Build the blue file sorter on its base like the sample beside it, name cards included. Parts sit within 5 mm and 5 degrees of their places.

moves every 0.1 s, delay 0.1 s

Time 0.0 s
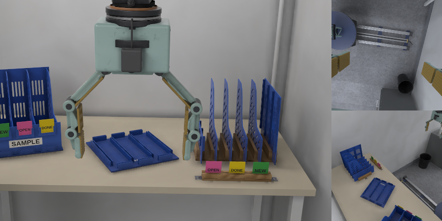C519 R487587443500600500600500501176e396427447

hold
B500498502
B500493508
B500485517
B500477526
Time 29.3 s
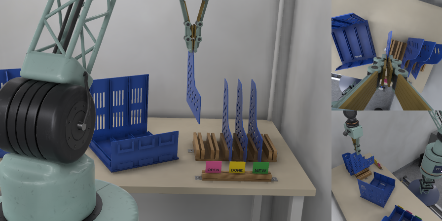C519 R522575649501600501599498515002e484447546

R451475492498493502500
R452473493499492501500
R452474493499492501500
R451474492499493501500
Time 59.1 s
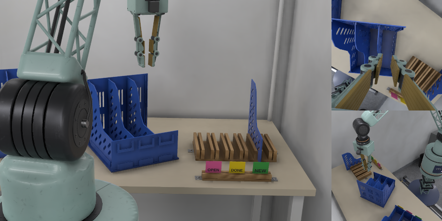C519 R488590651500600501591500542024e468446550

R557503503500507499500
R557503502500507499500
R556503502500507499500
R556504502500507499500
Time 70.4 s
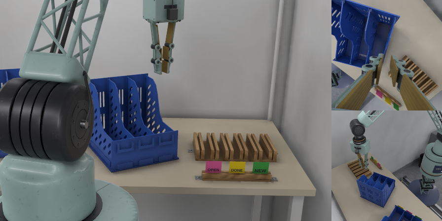C519 R500597649500600500580500560020e474450553

R528528459499482500500
R529528460499482499500
R529527460500482499500
R528527460499482499500
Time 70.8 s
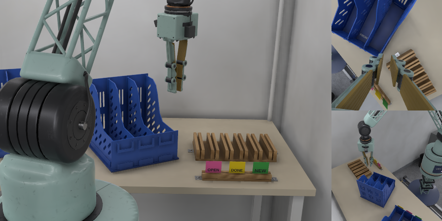C519 R512609632500600501561500579020e481448548

R528528459499482499500
R529528460499482499500
R529528460499482499500
R529528460499482499500
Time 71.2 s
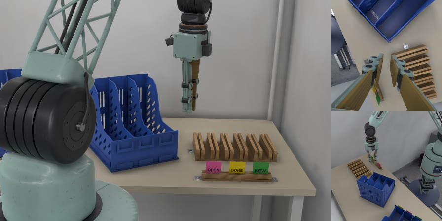C519 R523621615499600501539499592020e490447544

R528528460499482499500
R528527460499483499500
R527528462499483499500
R526530463499484499500
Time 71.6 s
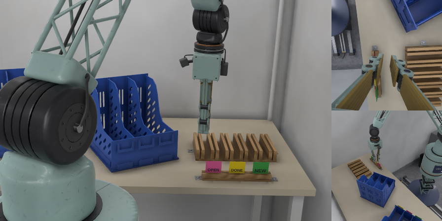C519 R535632598499600501514499599020e500449541

R520529472499487499500
R511526484499493499500
R504518494
hold
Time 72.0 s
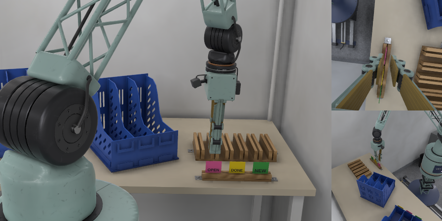C519 R542643588499600501499499600020e511454541

hold
hold
hold
R500510500
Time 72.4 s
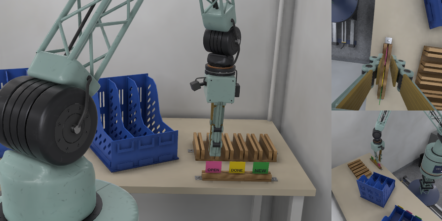C519 R542644588500600500499500600020e511455543

R500519500
R500525501
R499520500
R499512500
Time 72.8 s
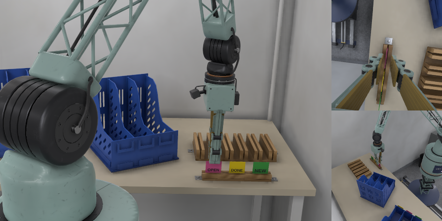C519 R542652588500600500499500600020e513460546

R500505500
hold
R500499500500500500480
R500500500
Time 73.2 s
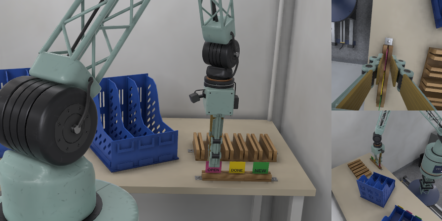C519 R542654588500600500499500600020e514462548

hold
hold
hold
hold
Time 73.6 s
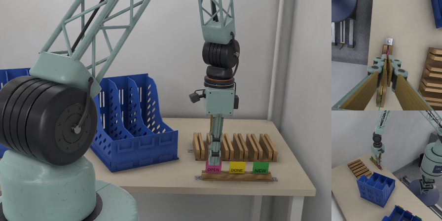C519 R542654588500600500499500600001e514462548

R500498500
R500490500
R499479500
R496467501500499500500
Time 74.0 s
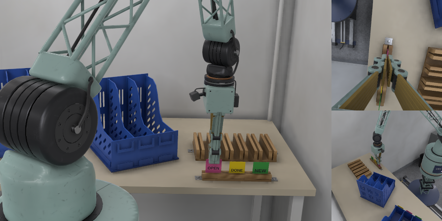C519 R542651588500600500499500600000e514461547

R491461503500497500500
R478464508500494500500
R465473513500491500500
R455480516499489500500
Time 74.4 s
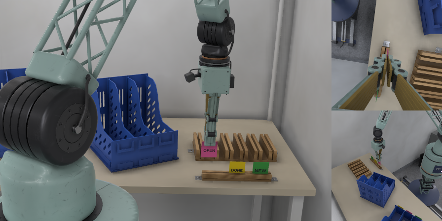C519 R536637590501600501494499600000e506451540

R451482517499488501500
R450483517500488502500
R450484517500488502500
R450483517500488502500
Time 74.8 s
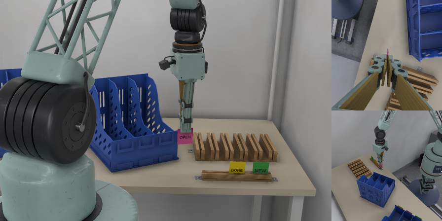C519 R516629598502600500477500597000e491445541

R450482517500488502500
R451484516500488502500
R455487516500489502500
R465497512500491502500
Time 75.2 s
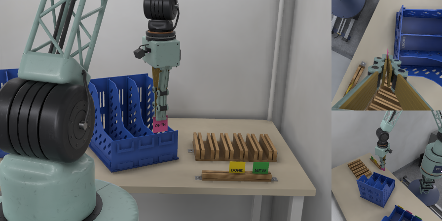C519 R496622605502600500461501592000e477441540

R477508508500494502500
R490517504
R497517502
R500511500
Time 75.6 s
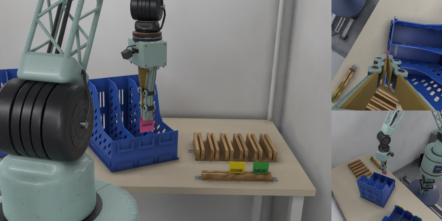C519 R488625608501600499454501589000e471442544

hold
hold
hold
R499503501
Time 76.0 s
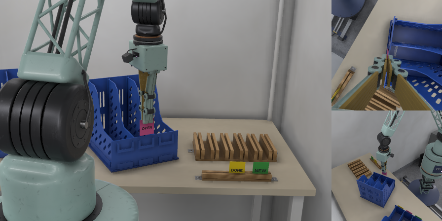C519 R488627608500600500454500589000e472444545

R499506502
R499507503
R499506502
R499505501
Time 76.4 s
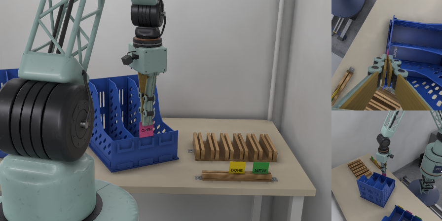C519 R487629609500600500454500589000e472445547

R499505501
R499506501
R500507500
R500509500
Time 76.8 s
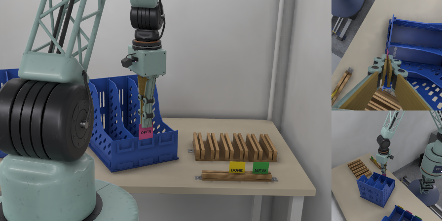C519 R487632609500600500454500589000e472446549

R501509499
R500510499
R500510499
R500510500
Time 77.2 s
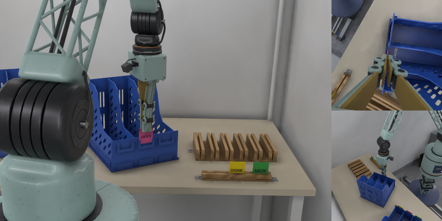C519 R487636609500600500454500589000e473449551

R500509500
R500506500
hold
hold
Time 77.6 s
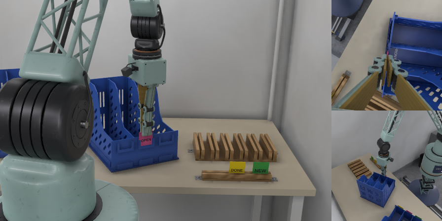C519 R487638609500600500454500589000e473450553

R500501500500500500510
hold
hold
R500501500
hold
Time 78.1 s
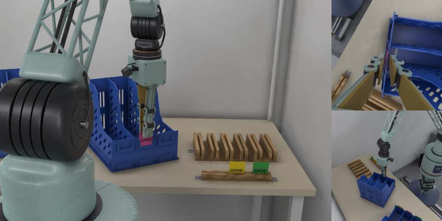C519 R487639609500600500454500589016e473451554

hold
R500494500
R500484500
R501471500
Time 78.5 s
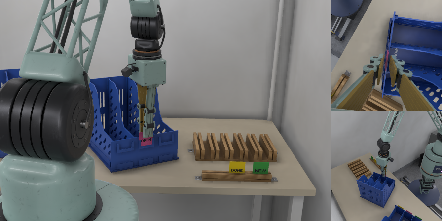C519 R487638609500600500454500589016e473450553

R503460499500501500500
R511462497500502500504
R523475494499504500500
R537494491499506501500
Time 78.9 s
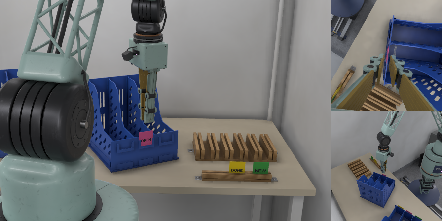C519 R489624608501600501455499590016e472442543

R548507489499509501500
R553513486500510500500
R554515487500510499500
R554515486500509499500
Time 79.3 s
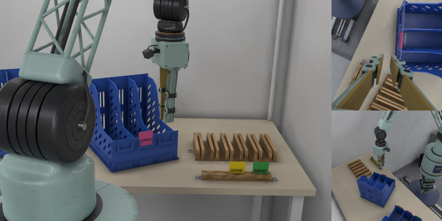C519 R506624604499600500466499594020e483443541

R555515486500509498500
R554515486499510498500
R553515485499510498500
R554515486500510498500
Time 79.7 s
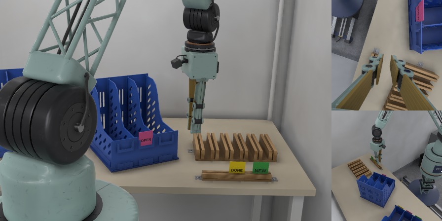C519 R528630597498600500479499598020e498448540

R554515486500510498500
R552515486500509498500
R548517488500508498500
R537520490500507498500
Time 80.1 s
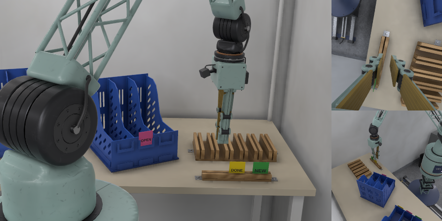C519 R550636592498600500492499600020e513453538

R522521495
R508518498499502498500
R502509500
R500502500500500498500
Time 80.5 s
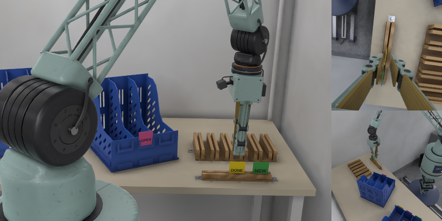C519 R560644589498600500499500600020e522460540

hold
hold
R500510500
R500519500
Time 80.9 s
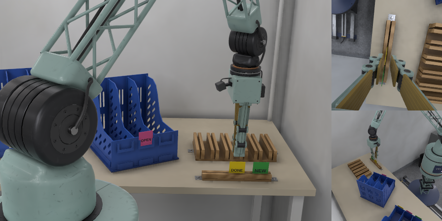C519 R560644589500600500499500600020e521460540

R500525500
R500521500
R500512499
R500505500
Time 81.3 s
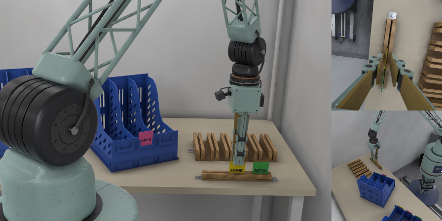C519 R560653589500600500499500600020e524465544

hold
R500499500500500500480
R500500500
hold
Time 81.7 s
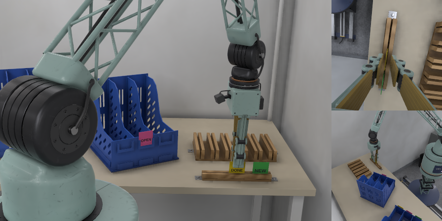C519 R560654589500600500499500600020e525466544

hold
hold
hold
R500498500
